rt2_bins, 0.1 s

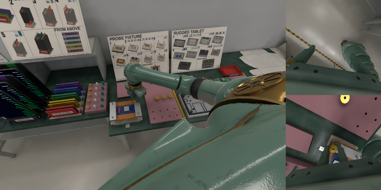R 433 -248 75, 0 -1 -100, -98 -18 0, 24. L 322 470 199, 0 0 -100, 0 -100 0, 110. Base. Head -38 53. Camera 113 -45 623, 47 -37 -80, -62 -79 0

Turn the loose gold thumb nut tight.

0 128 128 128 127 128 126 176 128 128 128 128 128 128 0 128 128 128 128 128
